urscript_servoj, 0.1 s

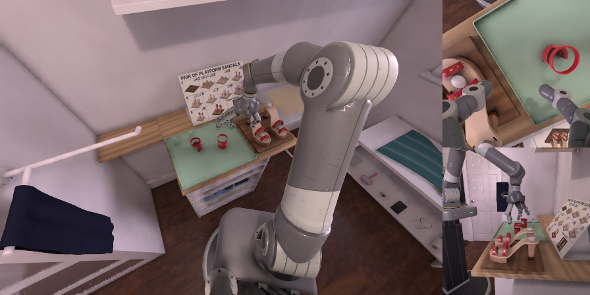R joints 2 29 20 97 -26 70 -93, 586 144 146, -7 5 -100, -6 100 5, 70, tips 0 -48 176, 30 125 157, 0 45 178, -30 123 158. Torso joints 813. Camera 11 168 756, 56 9 -82, 15 -99 0
servoj([0.0379, 0.5017, 0.3543, 1.6864, -0.4552, 1.2218, -1.6284])
rq_move(139)
set_thumb([0.000, -0.048, 0.176])
set_index([0.030, 0.125, 0.157])
set_middle([0.000, 0.045, 0.178])
set_ring([-0.030, 0.123, 0.158])
set_torso([0.813])

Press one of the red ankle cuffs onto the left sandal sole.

servoj([-0.0816, 0.5166, 0.3246, 1.7070, -0.4001, 1.1899, -1.2850])
rq_move(137)
set_thumb([0.000, -0.047, 0.176])
set_middle([0.000, 0.046, 0.178])
set_ring([-0.030, 0.124, 0.157])
